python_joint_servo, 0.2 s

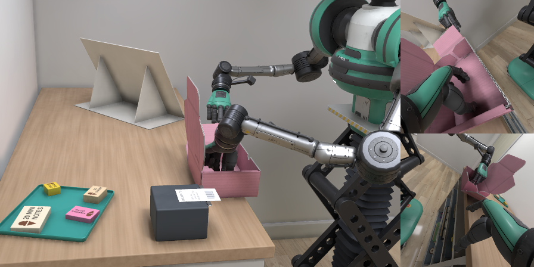R joints -11 53 5 108 99 -71 -70, 355 -270 899, 3 22 -98, 28 94 22, 95, tips 15 -9 124, 24 99 126, 6 103 125, -10 40 66, -21 39 60. L joints 33 30 -39 93 72 -78 -56, 434 69 877, 0 -1 -100, 1 100 -1, 59, tips 14 -10 124, 23 -84 125, 6 -85 125, -10 -40 64, -22 -40 58. Torso joints 333. Base. Camera 753 1237 1403, -20 -93 -31, -98 19 5
right.servo_j([-0.197, 0.923, 0.082, 1.881, 1.720, -1.243, -1.214])
right.gripper.move(0.095)
right.move_thumb(0.015, -0.009, 0.124)
right.move_index(0.024, 0.099, 0.126)
right.move_middle(0.006, 0.103, 0.125)
right.move_ring(-0.010, 0.040, 0.066)
right.move_little(-0.021, 0.039, 0.060)
left.servo_j([0.574, 0.523, -0.689, 1.625, 1.260, -1.353, -0.975])
left.gripper.move(0.059)
left.move_thumb(0.014, -0.010, 0.124)
left.move_index(0.023, -0.084, 0.125)
left.move_middle(0.006, -0.085, 0.125)
left.move_ring(-0.010, -0.040, 0.064)
left.move_little(-0.022, -0.040, 0.058)
torso.move(0.333)
base.move(0.000, 0.000, 0.000)

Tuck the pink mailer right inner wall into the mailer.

right.servo_j([0.042, 0.831, -0.067, 1.673, 1.826, -1.368, -1.379])
right.gripper.move(0.092)
right.move_thumb(0.015, -0.006, 0.125)
right.move_index(0.024, 0.100, 0.125)
right.move_middle(0.006, 0.102, 0.125)
left.servo_j([0.564, 0.520, -0.696, 1.602, 1.255, -1.343, -0.992])
left.gripper.move(0.064)
left.move_thumb(0.015, -0.008, 0.124)
left.move_index(0.023, -0.087, 0.125)
left.move_middle(0.006, -0.086, 0.125)
left.move_ring(-0.010, -0.040, 0.065)
